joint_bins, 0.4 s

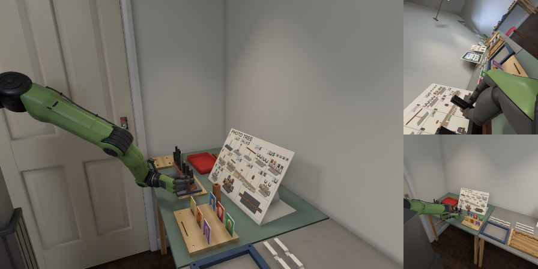R joints -41 50 66 -102 -127, -70 -704 113, -25 -97 -2, -97 25 0, 0, tips 15 37 124, 16 55 125, 7 44 65, -9 38 59. Torso joints 752. Base. Camera -833 -332 558, 83 -48 -28, -50 -86 -3

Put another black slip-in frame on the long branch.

129 127 125 132 127 0 128 128 128 128 128 128 128 128 128 128 128 128 128 128 128 128
